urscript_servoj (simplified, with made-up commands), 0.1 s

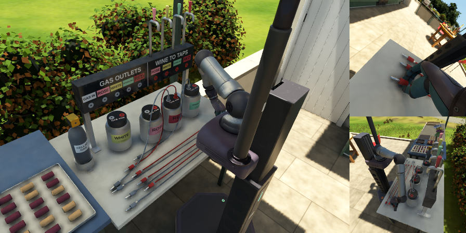R joints 24 83 -28 67 8 63 144, 357 -368 15, 0 -5 -100, -100 8 0, 10, tips 14 34 125, 24 60 126, 6 59 125, -10 40 60, -21 39 54. Torso joints 769. Base. Camera -287 766 993, 53 -57 -62, -70 -71 5
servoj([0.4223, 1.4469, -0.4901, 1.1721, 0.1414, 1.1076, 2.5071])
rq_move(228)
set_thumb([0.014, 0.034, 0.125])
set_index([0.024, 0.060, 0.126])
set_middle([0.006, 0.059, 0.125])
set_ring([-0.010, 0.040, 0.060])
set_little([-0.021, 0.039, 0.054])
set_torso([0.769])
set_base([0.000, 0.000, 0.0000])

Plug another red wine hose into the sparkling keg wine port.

servoj([0.4250, 1.4311, -0.4904, 1.1828, 0.1428, 1.1182, 2.5014])
rq_move(255)
set_thumb([0.018, 0.061, 0.114])
set_index([0.021, 0.045, 0.121])
set_middle([0.006, 0.048, 0.120])
set_ring([-0.010, 0.041, 0.058])
set_little([-0.021, 0.040, 0.052])
set_base([0.000, 0.000, -0.0001])
